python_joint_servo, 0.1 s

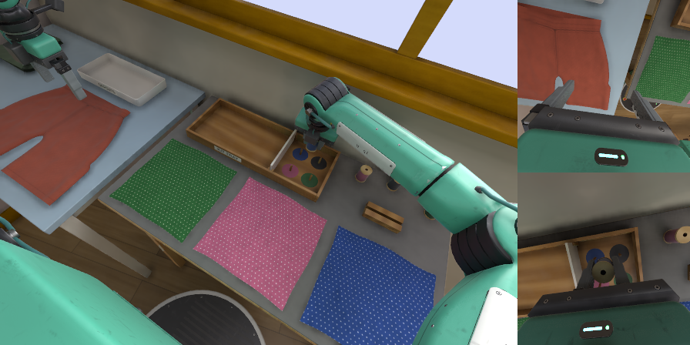R joints 94 16 -95 82 -102 79 -113, 701 -14 87, 31 1 -95, 1 -100 0, 32. L joints -14 86 40 109 96 -116 19, 406 562 218, 0 0 -100, 0 -100 0, 110. Torso joints 521. Base. Camera 203 -83 609, 51 24 -83, 51 -86 6
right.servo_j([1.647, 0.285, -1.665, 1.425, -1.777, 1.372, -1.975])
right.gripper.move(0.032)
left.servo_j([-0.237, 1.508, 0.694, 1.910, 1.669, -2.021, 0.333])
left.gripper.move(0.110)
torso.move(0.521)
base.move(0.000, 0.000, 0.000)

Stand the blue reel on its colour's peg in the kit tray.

right.servo_j([1.629, 0.223, -1.669, 1.356, -1.789, 1.356, -1.978])
right.gripper.move(0.000)
left.servo_j([-0.236, 1.509, 0.695, 1.912, 1.670, -2.021, 0.335])
